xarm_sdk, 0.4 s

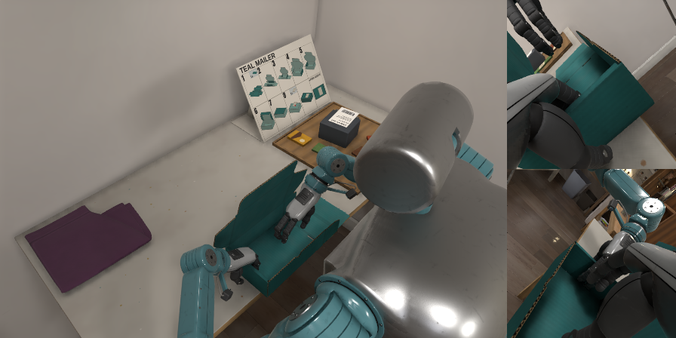R 351 -86 933, 8 13 -99, 9 99 14, 68, tips 15 5 124, 21 88 125, 4 89 125. L 388 64 848, -1 -14 -99, 5 99 -14, 26, tips 15 -26 124, 21 -67 125, 4 -67 125. Base. Camera -54 513 1818, 50 -54 -67, -73 -68 0
right.set_servo_cartesian([351.2, -86.2, 933.5, 172.0, 4.1, 174.4])
right.set_gripper_position(604)
right.move_thumb(15.1, 5.2, 124.5)
right.move_index(21.4, 88.5, 125.2)
right.move_middle(3.8, 88.5, 125.3)
left.set_servo_cartesian([387.9, 64.1, 848.4, -172.0, -0.2, 177.1])
left.set_gripper_position(227)
left.move_thumb(14.8, -26.4, 123.8)
left.move_index(21.3, -67.0, 125.3)
left.move_middle(3.9, -67.0, 125.3)
base.move(0.0, 0.0, 0.0)

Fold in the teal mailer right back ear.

right.set_servo_cartesian([346.2, -98.3, 932.5, 172.2, 3.2, 171.7])
right.set_gripper_position(643)
right.move_thumb(15.1, 2.1, 124.4)
right.move_index(21.4, 91.5, 125.2)
right.move_middle(3.8, 91.5, 125.3)
left.set_servo_cartesian([387.6, 64.5, 862.5, -172.0, -0.2, 177.1])
left.set_gripper_position(270)
left.move_thumb(14.8, -23.4, 124.8)
left.move_index(21.3, -71.1, 125.3)
left.move_middle(3.9, -71.0, 125.3)
base.move(0.0, -0.1, 0.0)
